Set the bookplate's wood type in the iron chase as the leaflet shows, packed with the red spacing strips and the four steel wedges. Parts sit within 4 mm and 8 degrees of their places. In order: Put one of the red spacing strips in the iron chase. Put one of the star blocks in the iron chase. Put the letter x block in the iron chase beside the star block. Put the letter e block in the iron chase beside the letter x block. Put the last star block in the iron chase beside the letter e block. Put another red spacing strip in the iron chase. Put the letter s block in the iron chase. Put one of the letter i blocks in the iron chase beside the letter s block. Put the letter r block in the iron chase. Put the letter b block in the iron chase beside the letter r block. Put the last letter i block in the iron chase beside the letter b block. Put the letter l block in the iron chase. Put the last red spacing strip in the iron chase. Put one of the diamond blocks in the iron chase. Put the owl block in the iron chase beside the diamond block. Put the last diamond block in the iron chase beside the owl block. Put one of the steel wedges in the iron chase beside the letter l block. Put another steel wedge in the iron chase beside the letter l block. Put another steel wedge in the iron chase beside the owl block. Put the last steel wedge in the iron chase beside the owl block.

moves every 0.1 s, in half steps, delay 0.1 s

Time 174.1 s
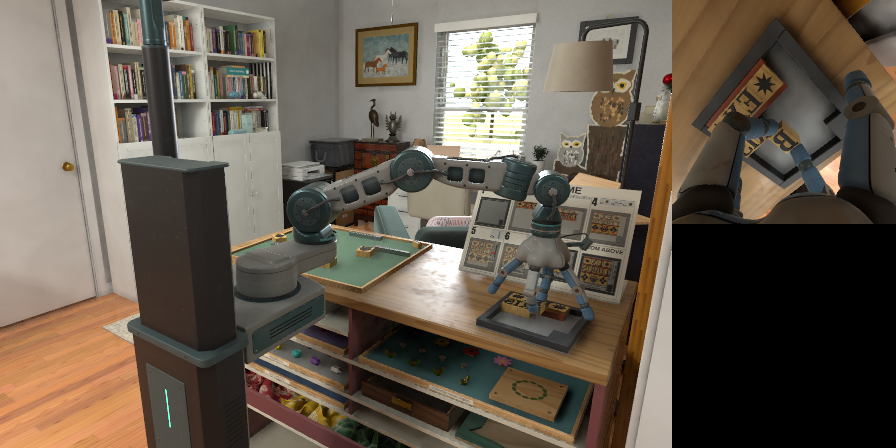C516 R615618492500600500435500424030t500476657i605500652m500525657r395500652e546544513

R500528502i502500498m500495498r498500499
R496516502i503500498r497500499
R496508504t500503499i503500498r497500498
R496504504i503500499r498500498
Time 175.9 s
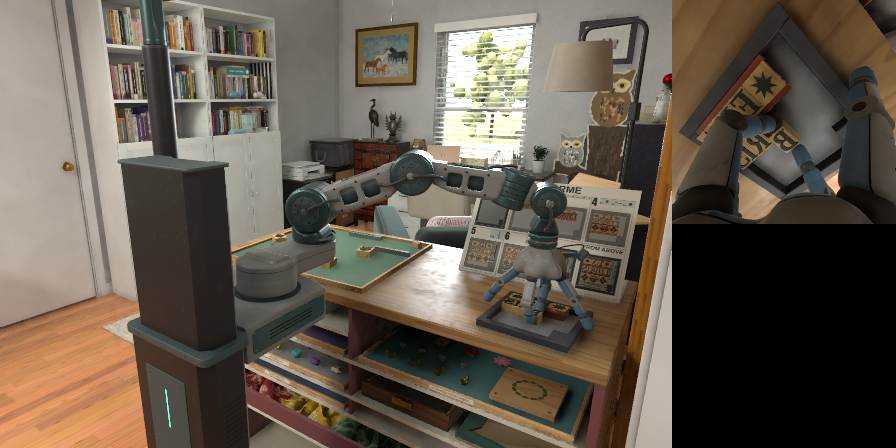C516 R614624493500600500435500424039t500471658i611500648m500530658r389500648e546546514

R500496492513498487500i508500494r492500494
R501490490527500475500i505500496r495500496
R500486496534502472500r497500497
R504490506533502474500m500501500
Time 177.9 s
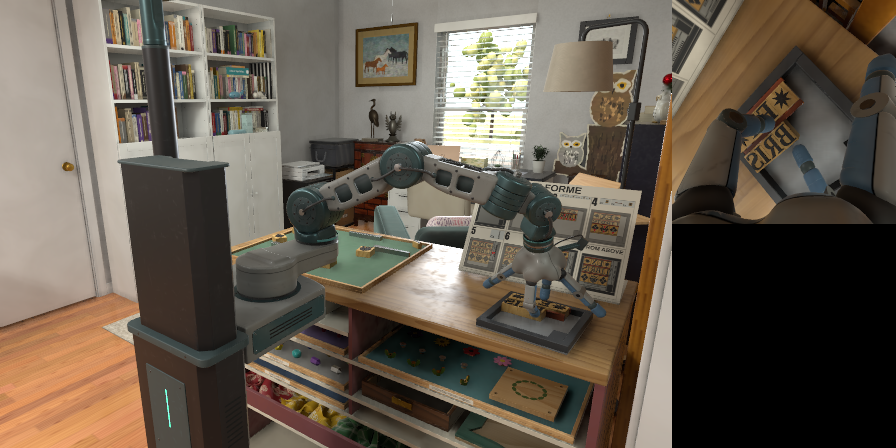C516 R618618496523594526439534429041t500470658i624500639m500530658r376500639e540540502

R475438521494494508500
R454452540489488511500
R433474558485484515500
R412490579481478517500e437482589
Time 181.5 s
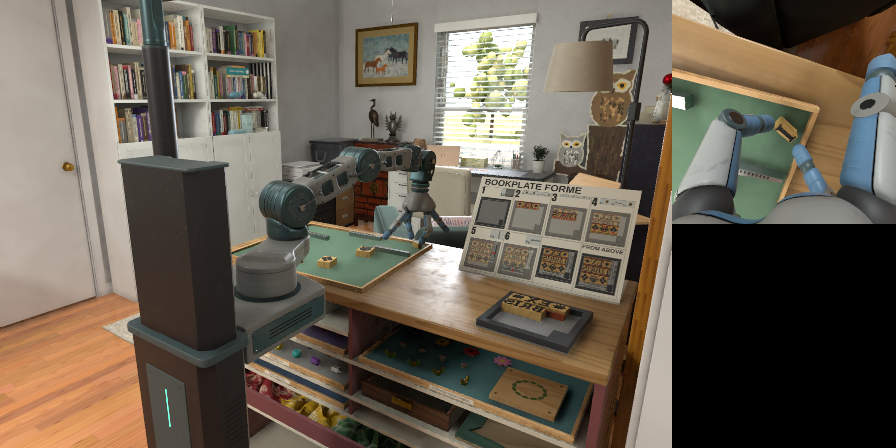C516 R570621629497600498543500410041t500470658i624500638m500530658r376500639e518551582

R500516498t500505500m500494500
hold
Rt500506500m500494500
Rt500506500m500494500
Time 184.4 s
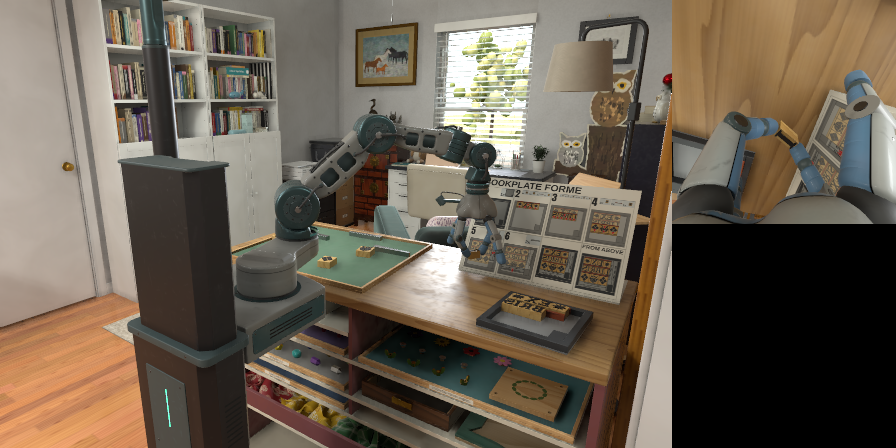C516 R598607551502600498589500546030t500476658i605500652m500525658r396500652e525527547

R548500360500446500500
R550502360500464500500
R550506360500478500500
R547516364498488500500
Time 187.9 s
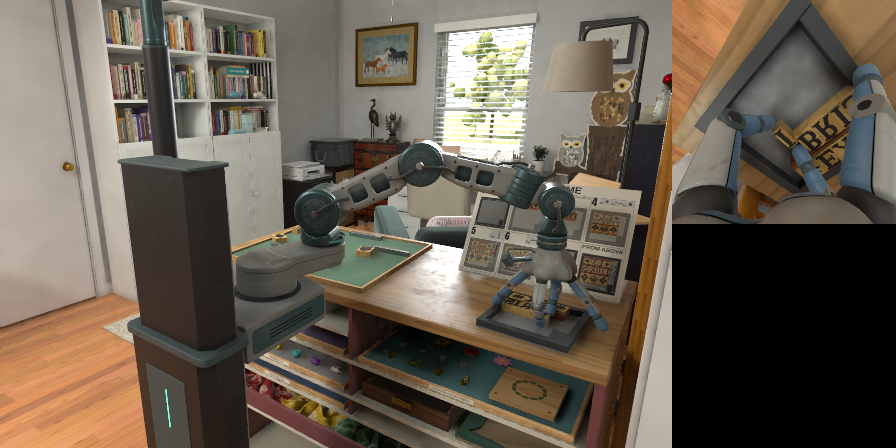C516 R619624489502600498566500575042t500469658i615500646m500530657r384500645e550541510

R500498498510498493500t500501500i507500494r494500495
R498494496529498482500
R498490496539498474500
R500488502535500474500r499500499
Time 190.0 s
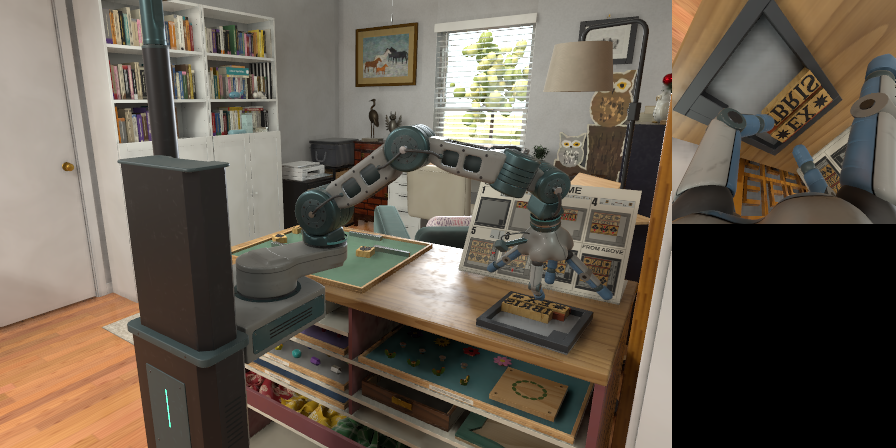C516 R619608497519596523562470573044t500469658i623500639m500531658r376500639e541530502

R423498596485496517500
R414500606485496517500
R410500609487496515500e435476591
R410500607489496511500e429478582
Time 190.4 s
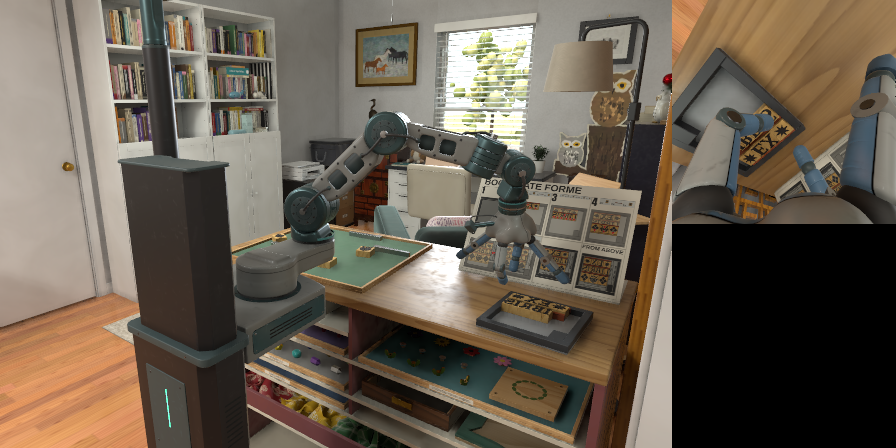C516 R603607516508599514562484576045t500468658i623500639m500532658r376500639e530523520

R410500607491496510500
R408500607496496506500
R410500607498496502500
R410500607
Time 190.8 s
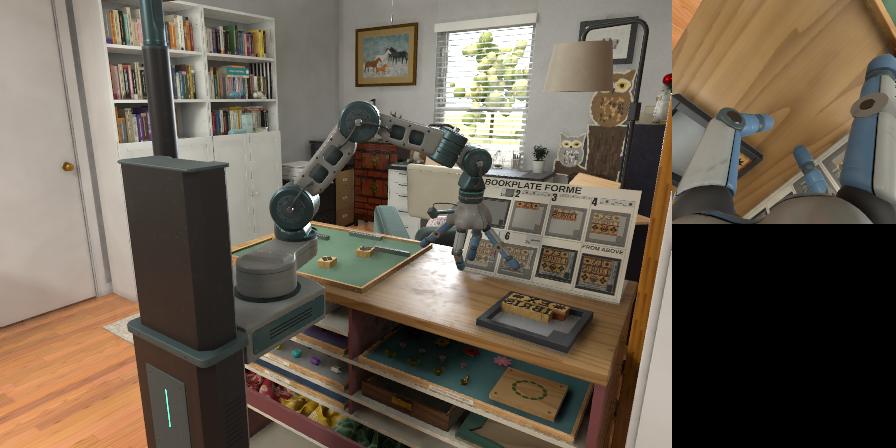C516 R583607538502600509561492579045t500468658i623500639m500532658r376500639e514518536

R410500607500496502500
R410500605500496502500
R410500605500496502500
R410500605500496502500
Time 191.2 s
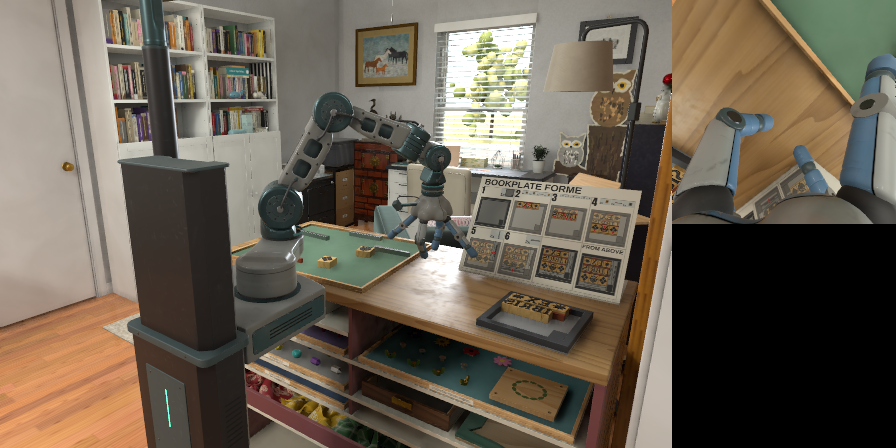C516 R564607561502600509559492580045t500468658i623500639m500532658r376500639e498513545

R412500607500496500500
R412500605500496500500
R410500605500494502500e444502531
R410500605
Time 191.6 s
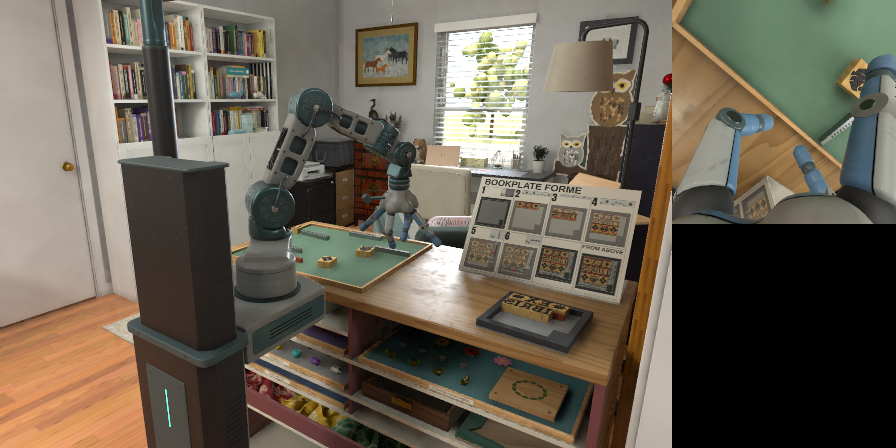C516 R545607583502600508557492582045t500468658i623500639m500532658r376500639e484511552

R410500607502496500500
R412500607502496500500
R412500605500496500500
R412500605500496500500
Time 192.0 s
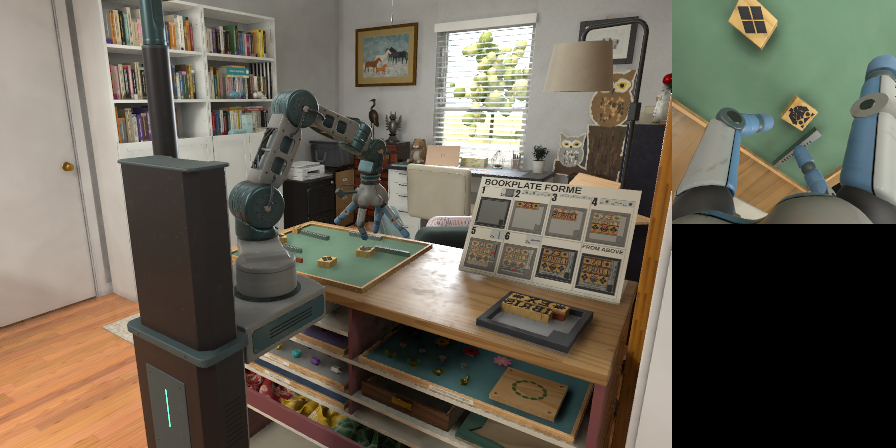C516 R526607606501600508555492583045t500468658i623500639m500532658r376500639e474512559

R412500605502496500500
R410498605502496500500
R410500605502496500500
R412500607502496500500e473532555
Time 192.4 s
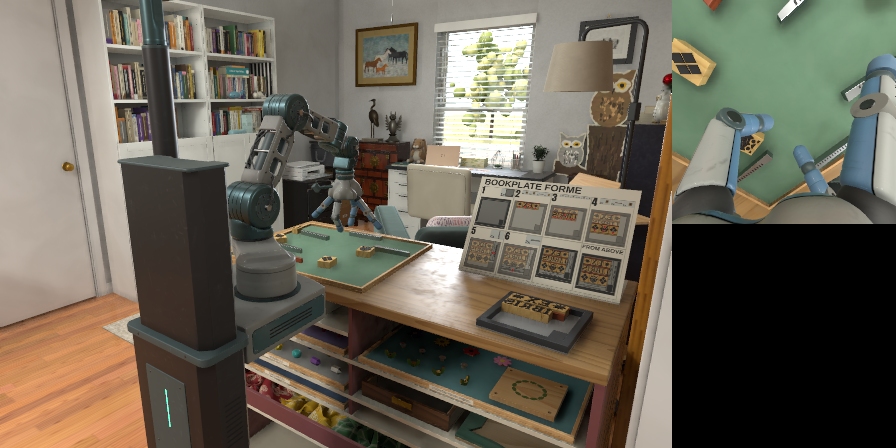C516 R507607628501600508553493585045t500468658i623500639m500532658r376500639e468514568

R412500605502496502500e475538559
R410502605502494502500
R412504605
R416512604502496500500
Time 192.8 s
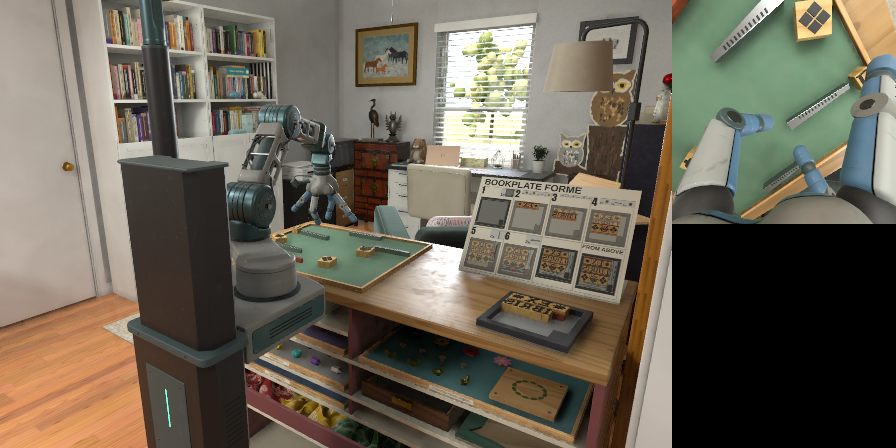C516 R487607651500600508550493586045t500468658i623500639m500532658r376500639e462522581

R419520600502496500500
R429526586502496500500
R444526569
R465520546502498500500
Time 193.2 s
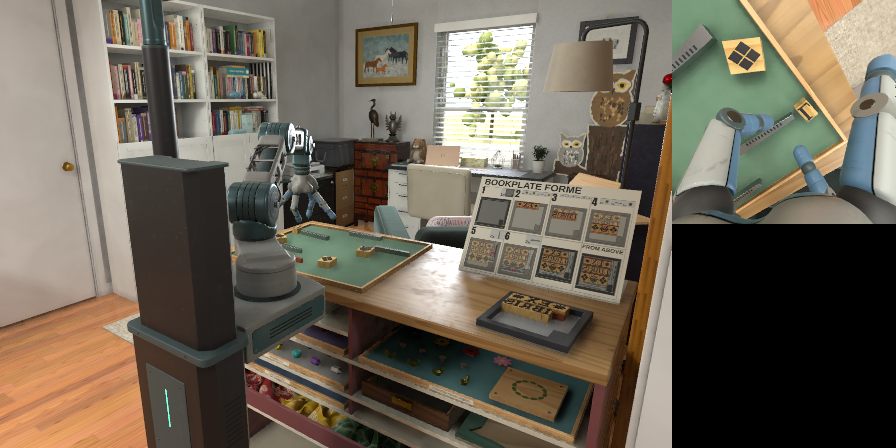C516 R469611671500600507548493588045t500468658i623500639m500532658r376500639e458535596

R480516529
R493508514
R500502506
hold
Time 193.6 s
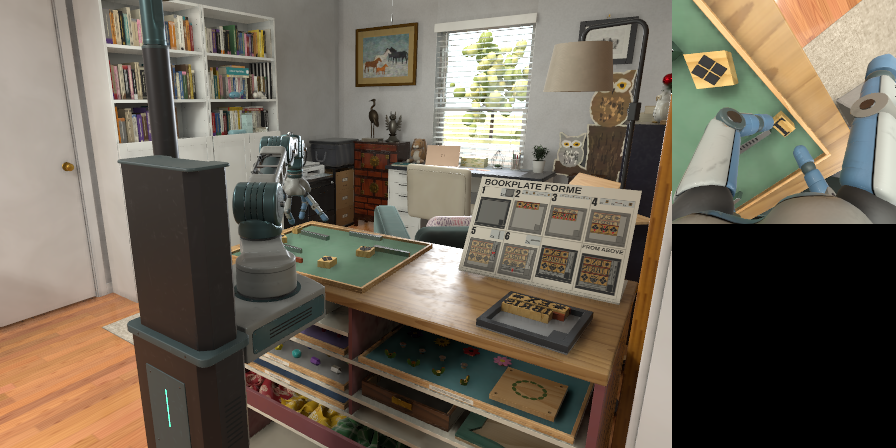C516 R464614678500600508547493588045t500468658i623500639m500532658r376500639e457544601

hold
R502518500500504500500
R502536500498506500500
R502540500496504500500
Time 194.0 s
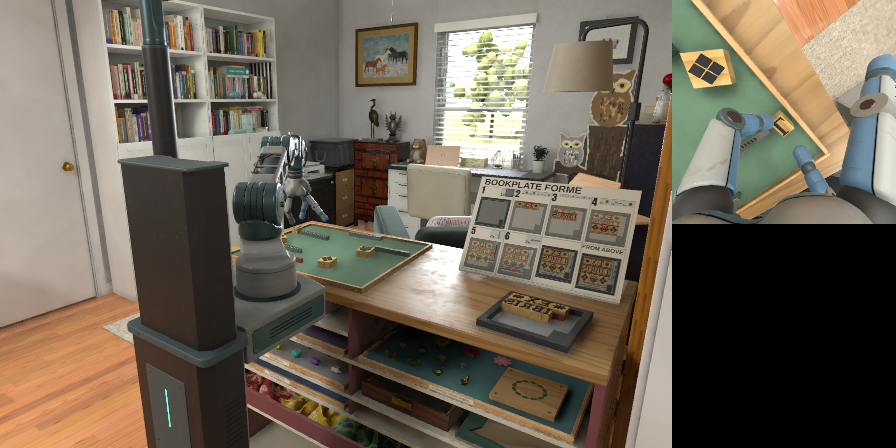C516 R464615678500600508548493587045t500468658i623500639m500532658r376500639e457544601

R502532500
R500522500
R500514500t500506500m500494500
R500506500
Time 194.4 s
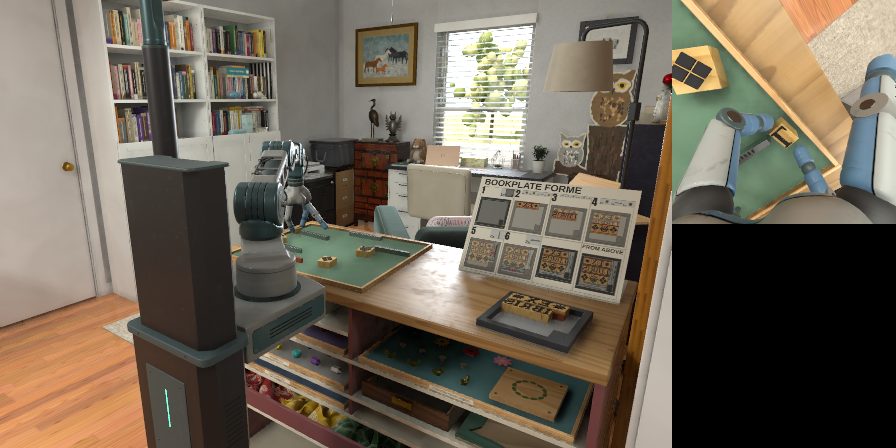C516 R464622678501600506550494587045t500468658i623500639m500532658r376500639e458548603

Rt500506500m500494500
Rt500506500m500494500
R500500500t500506500m500494500
Rt500502499m500497499
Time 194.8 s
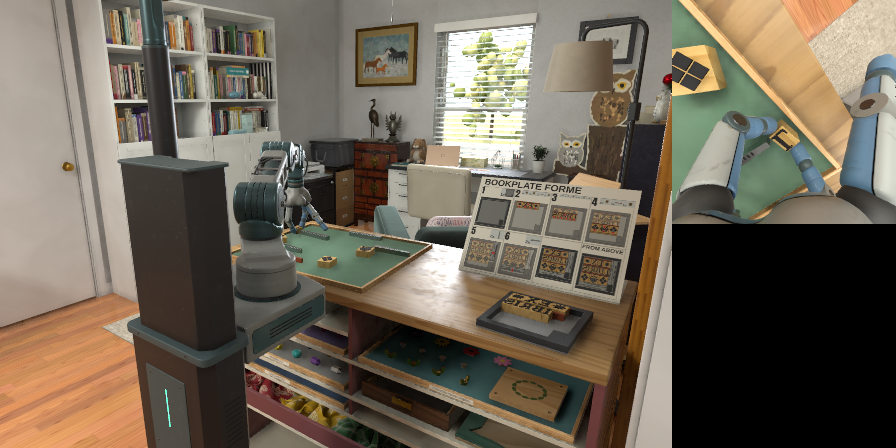C516 R464623678501600506550494587032t500475658i623500639m500526658r376500639e458548603

Rt500504497i498500502m500492496r502500502
Ri495500505m500491495r505500505
Rt500506498i493500506m500490496r507500506
Ri493500505m500491497r507500506
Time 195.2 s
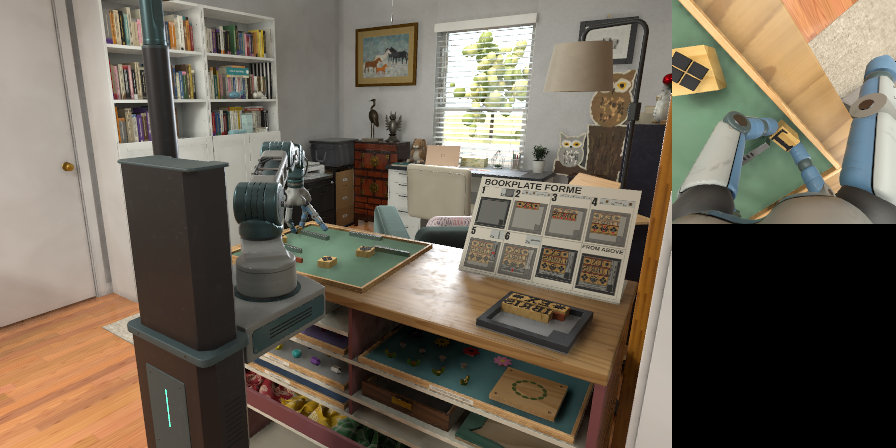C516 R464623678501600506550494587030t500476657i622500640m500525658r378500640e458548603

Ri495500504
Ri494500504r504500503
Ri493500505
R500496500
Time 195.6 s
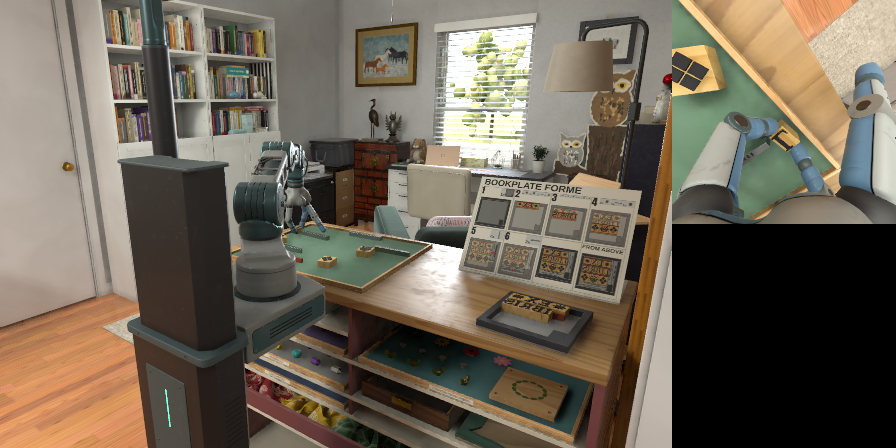C516 R464623678501600506550494587030t500476658i614500646m500525658r385500646e458548603

R500478500i495500503r503500502
R502454498502500500500
R509434490i497500502r503500502e499470484
R517426479i497500502r503500502e501462480
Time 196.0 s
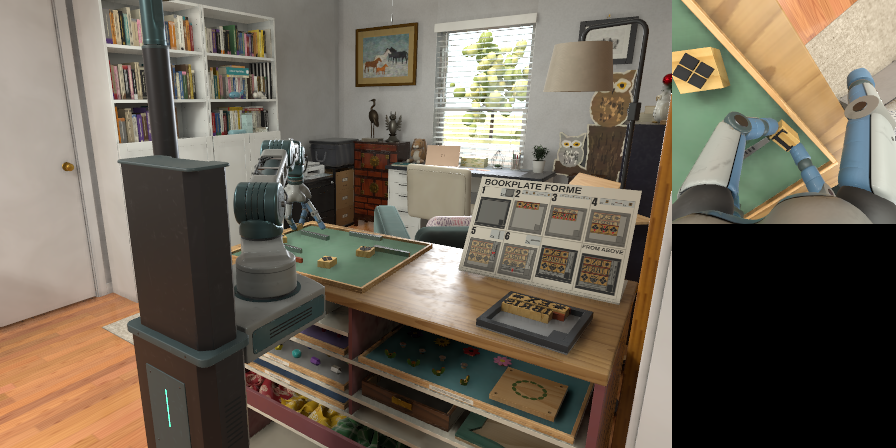C516 R464619678501600507550494587030t500476658i607500651m500525658r388500648e458546602

R530444460498502500500
R547470438496502500500
R567488417496502500500
R579496402498502500500
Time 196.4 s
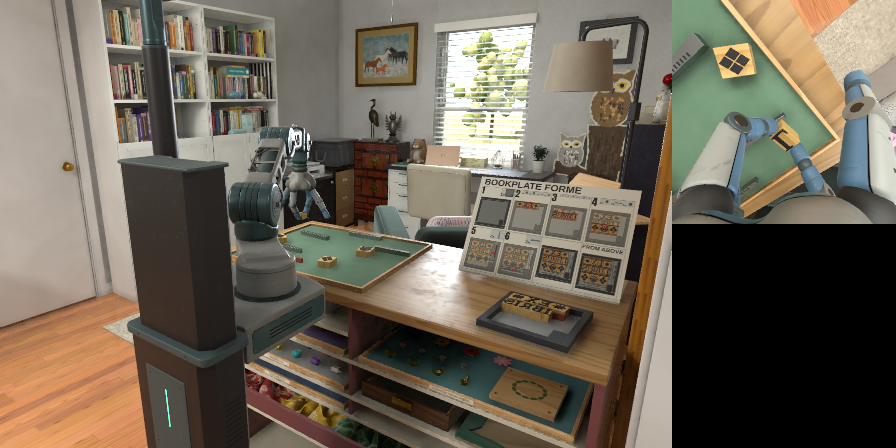C516 R471607671501600507550494586030t500476658i605500652m500525658r391500650e458535595

R586500392498504500500
R588500389498504500500
R590500389498504500500e520460435
R590500387e519468439
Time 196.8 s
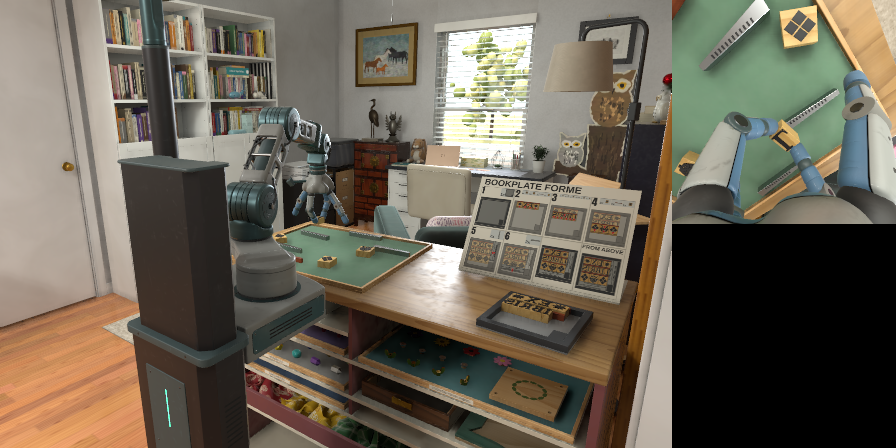C516 R488607649501600507552494585030t500476658i605500652m500525658r391500650e463521580

R588500389498502500500e523472443
R590500391498504500500r502500501e525476447
R592500389
R590498389498504500500
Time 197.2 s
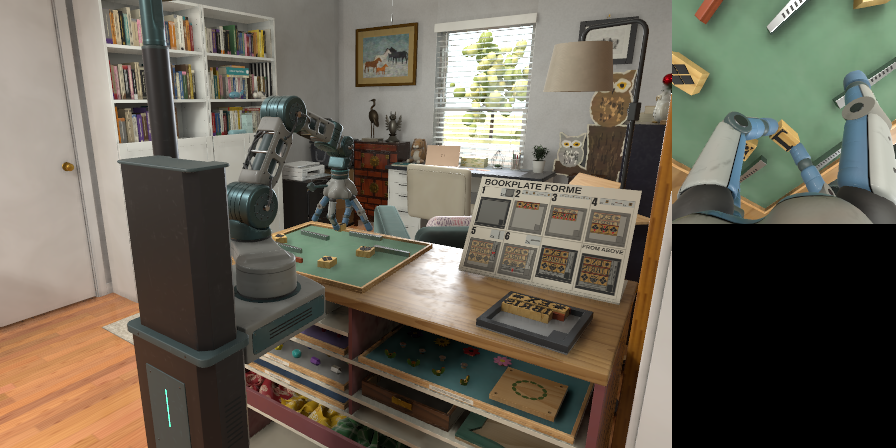C516 R507607625501600507554494584030t500476658i605500652m500525658r391500650e468514567

R590500391498504500500r502500501
R590500391498504500500
R590500389498504500500
R590500389498504500500
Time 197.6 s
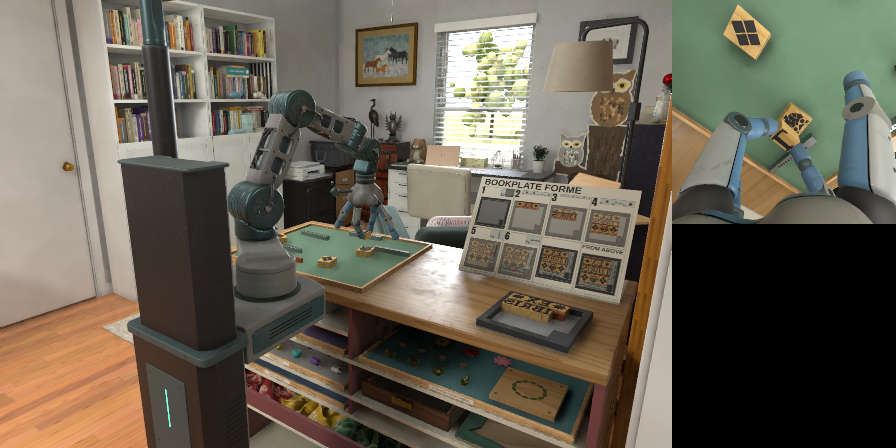C516 R527607602501600507556494583030t500476658i605500652m500525658r394500652e474511558

R590500389
R590500391498504500500
R588500391
R588500391500504500500e558512469
